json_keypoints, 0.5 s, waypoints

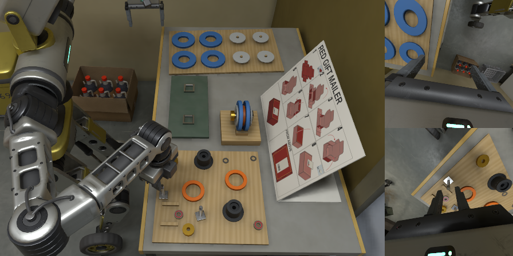R 334 -313 104, 0 0 -100, 61 79 0, 30. L 324 350 147, 0 0 -100, -100 8 0, 110. Base. Camera 364 -737 909, 8 59 -80, 99 -12 0
{"right": {"points": [333.8, -312.5, 224.3, 318.6, -332.4, 104.4, 349.1, -292.8, 104.3]}, "left": {"points": [324.2, 350.4, 267.1, 258.8, 354.9, 147.4, 388.4, 345.2, 146.8]}, "base": [0.0, 0.0, 0.000]}

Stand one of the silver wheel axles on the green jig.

{"right": {"points": [333.8, -313.6, 220.3, 318.6, -333.5, 100.3, 349.0, -293.9, 100.3]}, "left": {"points": [323.5, 350.5, 261.9, 258.4, 354.3, 142.0, 388.3, 347.7, 141.8]}}
